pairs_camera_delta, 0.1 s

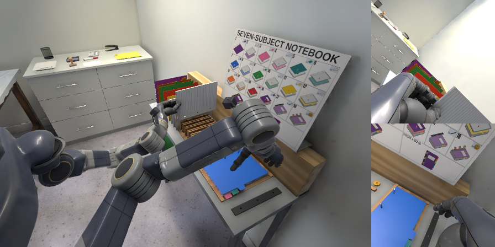R 188 112 541, -17 70 69, 90 -18 41, 96, tips 15 -12 123, 21 106 124, 4 106 125, -13 107 122, -28 104 102. L -33 -87 808, 76 -40 51, 65 52 -56, 0, tips 15 -41 123, 20 -54 125, 3 -53 124, -12 -53 121, -27 -49 108. Base. Camera 594, -1 -80 -60

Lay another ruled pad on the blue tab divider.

R: position x=+0 y=+0 z=+0 | L: position x=+8 y=-5 z=-33 rotation rx=+8.9 ry=-0.2 rz=+4.4 thumb thumb_x=+5 thumb_y=-37 thumb_z=-22 index index_x=-1 index_y=+24 index_z=-12 middle middle_x=+2 middle_y=+10 middle_z=-5 ring ring_x=+1 ring_y=+3 ring_z=-2 little little_x=+0 little_y=-1 little_z=+0 | base forward=+0 left=+0 turn_left=+0.0
